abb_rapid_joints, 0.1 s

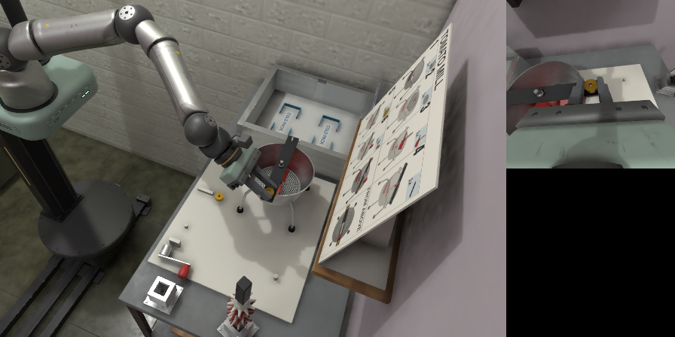R joints -28 73 -69 75 -60 -40 -70, 853 -67 185, 82 -2 -57, -3 -100 0, 24. Torso joints 582. Base. Camera 965 -590 918, -18 60 -78, 93 37 7
MoveAbsJ [-27.9,72.9,-68.8,74.7,-59.7,-40.5,-70.1], vmax, fine, tool0;
g_MoveTo 24.3;
Set_torso [582.1];
Set_base [0.0,0.0,0.0];

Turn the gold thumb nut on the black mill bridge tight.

MoveAbsJ [-30.6,73.1,-69.1,74.5,-67.9,-32.2,-56.5], vmax, fine, tool0;
g_MoveTo 17.3;
Set_base [0.0,-0.2,0.0];
